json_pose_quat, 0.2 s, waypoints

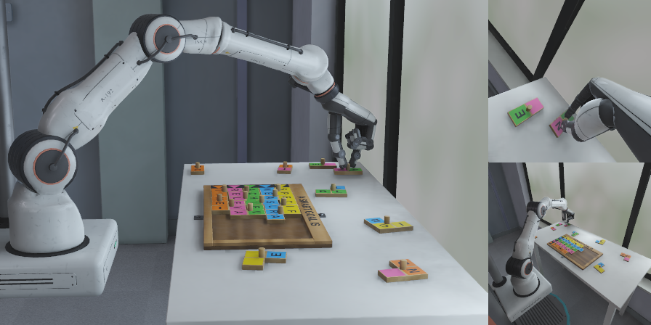R 770 380 38, 1 0 -100, 94 34 1, 0, tips 21 51 176, 23 79 178, 9 61 102, -14 57 91, -30 56 82. Base. Camera 384 -1474 448, 6 97 -22, 100 -6 0
{"arm": {"position": [0.770, 0.380, 0.038], "rotation": [0.002, 0.576, 0.817, 0.002], "gripper": 0.000, "thumb": [0.021, 0.051, 0.176], "index": [0.023, 0.079, 0.178], "middle": [0.009, 0.061, 0.102], "ring": [-0.014, 0.057, 0.091], "little": [-0.030, 0.056, 0.082]}, "base": [0.000, 0.000, 0.000]}

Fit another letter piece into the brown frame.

{"arm": {"position": [0.770, 0.379, 0.057], "gripper": 0.001, "thumb": [0.022, 0.057, 0.175], "index": [0.023, 0.074, 0.177], "middle": [0.009, 0.061, 0.097], "ring": [-0.014, 0.057, 0.087], "little": [-0.029, 0.057, 0.078]}}
